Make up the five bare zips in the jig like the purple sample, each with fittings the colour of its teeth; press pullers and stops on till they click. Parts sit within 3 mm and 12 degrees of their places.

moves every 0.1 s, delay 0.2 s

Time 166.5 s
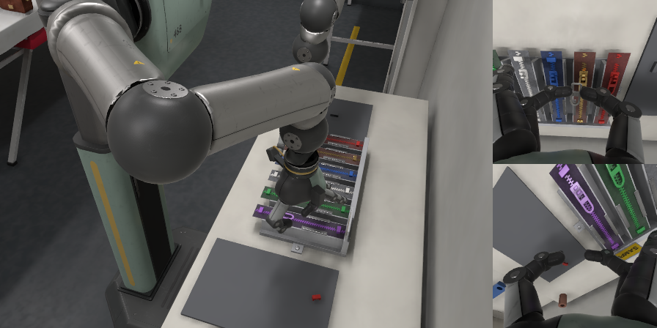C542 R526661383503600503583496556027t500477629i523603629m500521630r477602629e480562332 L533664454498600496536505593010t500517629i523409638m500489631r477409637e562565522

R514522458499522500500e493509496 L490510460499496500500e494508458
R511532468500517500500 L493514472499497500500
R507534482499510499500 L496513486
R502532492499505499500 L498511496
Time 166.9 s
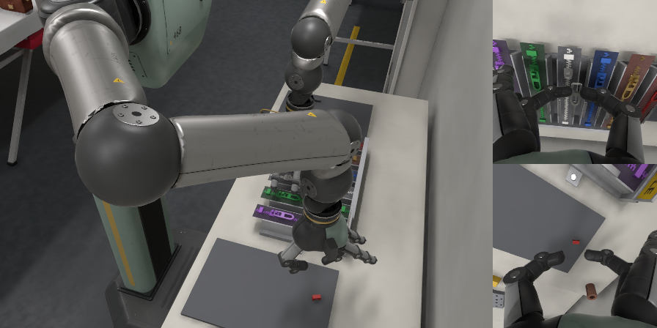C542 R533668363503600502597497523027t500477629i523603629m500521630r477602629e473565328 L528667433498600496530505595010t500517629i523409638m500489631r477409637e559569499

R501522499499502499500 L499505501
R500512501 L499501502
R499506501
R499501501
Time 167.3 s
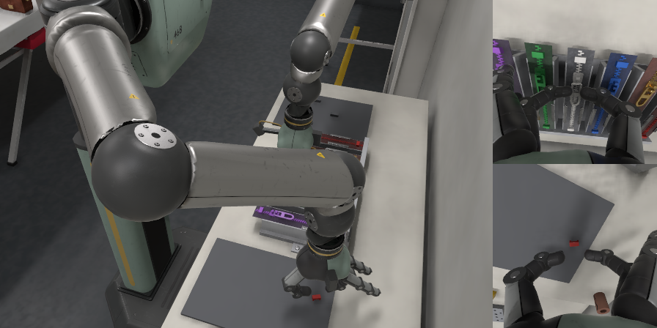C542 R535681359503600501599497516027t500477629i523603629m500521630r477602629e474572329 L527672431498600495529505596010t500517629i523409638m500489631r477409637e558572495

hold
hold
hold
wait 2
R500498502
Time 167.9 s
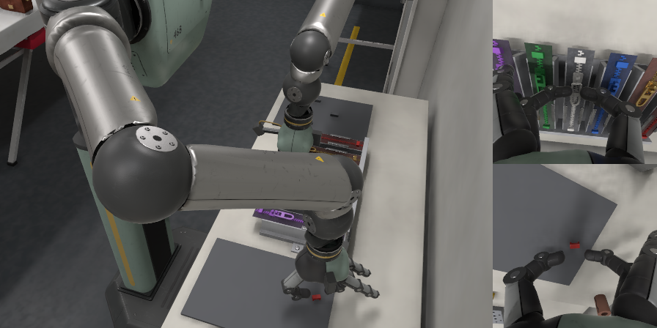C542 R535682359504600501599496516027t500477629i523603629m500521630r477602629e475573329 L527672431498600495529506595010t500517629i523409638m500489631r477409637e558572495

hold
hold
hold
R500503502500501500500 L500502501500501499500
R501507503500502500500t500502500m500499500 L500504501
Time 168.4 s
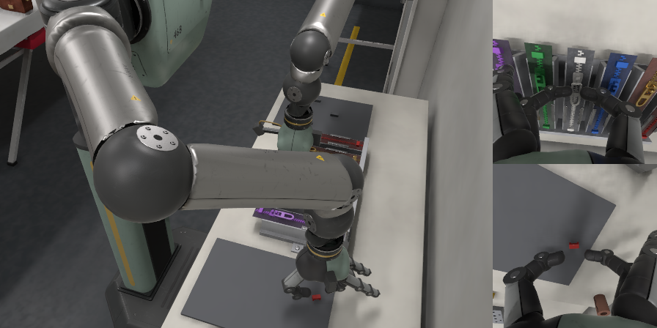C542 R535681359504600501599496516027t500477629i523603629m500521630r477602629e475573329 L527672431498600495529506595010t500517629i523409638m500489631r477409637e558572495

R500508503500502500500t500505500m500495500 L499505501
R499507502 L499505501
R499504501t500504500m500495500 L499504501
R499502501t500503500m500495500 L499503502
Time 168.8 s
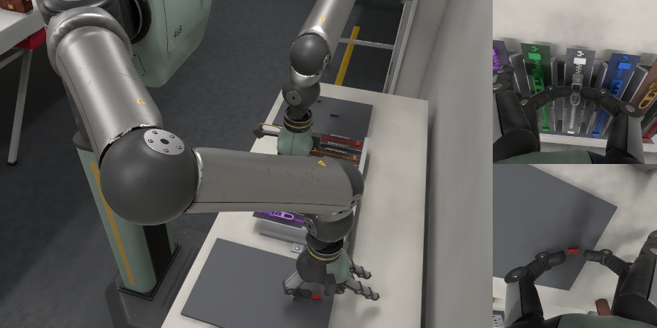C542 R535685360503600501599497513020t500480628i523603629m500518630r477602629e476575330 L528674431499600495530505595010t500517629i523409638m500489631r477409637e558574495

Rt500503500m500495500 L499503502
Rt500503500m500495500 L500503501
R500499501t500504500m500495500
R500498501t500504500m500498500
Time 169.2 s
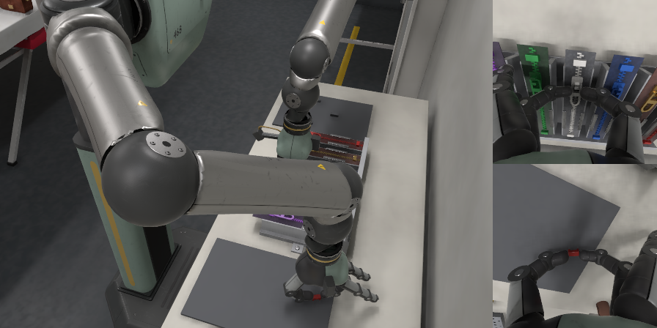C542 R535686360503600501599496513013t500483629i523603629m500513630r477602629e476575330 L528675431499600495530505595010t500517629i523409638m500489631r477409637e558574495

Rt500500499i500499501m500498499
Ri500497503m500497498r500497502
R499498501t500502498i500496504m500495497r500496504
Ri500495504m500496498r500496504
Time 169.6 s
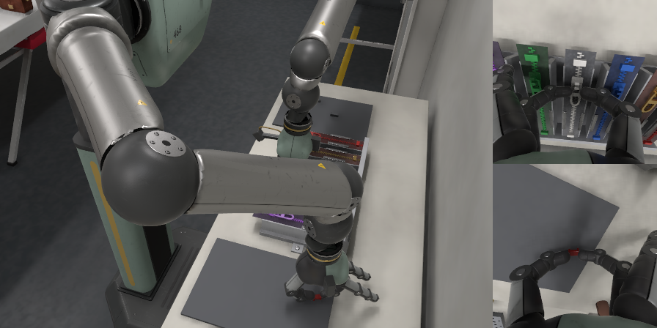C542 R535685360504600501599496513010t500484629i523602630m500512631r477602630e476575330 L528676431499600495530505595010t500517629i523409638m500489631r477409637e558575495

R500497501r500494505
Rr500497503
R499498501i500501499
hold
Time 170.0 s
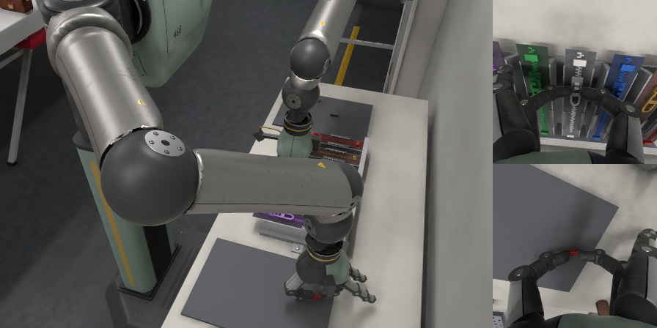C542 R535685360504600501599496513010t500483629i523594636m500511630r477596635e476575330 L528676431499600495530505595010t500517629i523409638m500489631r477409637e558575495

hold
L499500501t500498499m500502499r500500501
L499499501t500499500m500501500r500500501
Lt500501500m500499500r500501500
L499497501r500501500
L499494501t500502500m500498500
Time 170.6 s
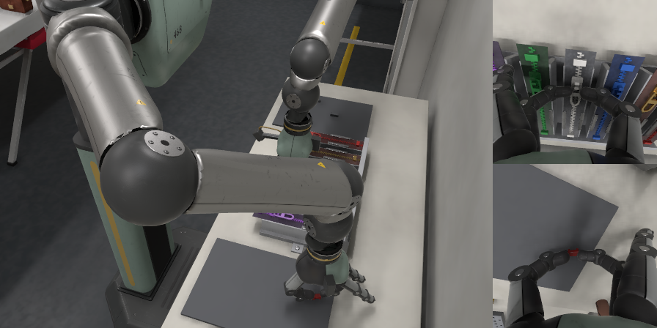C542 R535685360504600501599496513010t500483629i523593637m500511631r477596635e476575330 L528675431499600495530505595011t500517629i523409638m500489631r477409638e558575495

L500491503499501500500t500502500i500499500m500498500r500498499
L501489508499505500500t500505500i500494496m500493500r500493496
L502488514500511500500t500506500i500492494m500492500r500492495
L504490525500521500500t500504500i500492493m500493500r500492494
